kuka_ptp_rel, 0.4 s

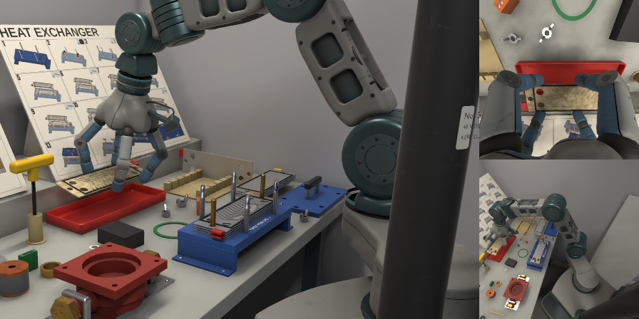R joints 19 -56 27 86 2 54 -41, 610 230 73, 19 12 -97, 22 96 16, 82, tips 0 -49 157, 50 0 157, 0 51 157, -51 0 157. Torso joints 527. Base. Camera -356 491 369, 85 -45 -26, -46 -89 5

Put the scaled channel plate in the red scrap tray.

PTP_REL {A1 0.51, A2 -0.68, A3 3.06, A4 2.80, A5 -0.12, A6 -5.88, A7 0.37}
GRIP(67.6)
SET_thumb({thumb_x 0.0, thumb_y -7.9, thumb_z 1.9})
SET_index({index_x 12.0, index_y 0.0, index_z 3.0})
SET_middle({middle_x 2.0, middle_y 12.0, middle_z 3.0})
SET_ring({ring_x -12.9, ring_y 0.0, ring_z 3.7})
